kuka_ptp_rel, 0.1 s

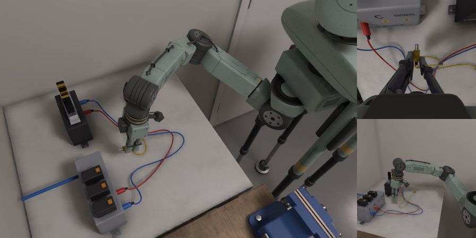R joints 58 103 -71 101 99 -98 43, 741 -48 94, 19 0 -98, 5 -100 1, 13. Torso joints 579. Base. Camera 804 406 877, -25 -52 -81, -93 35 7

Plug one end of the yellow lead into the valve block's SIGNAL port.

PTP_REL {A1 -1.93, A2 -0.26, A3 -0.81, A4 -2.82, A5 0.11, A6 -0.62, A7 -1.85}
GRIP(0.0)
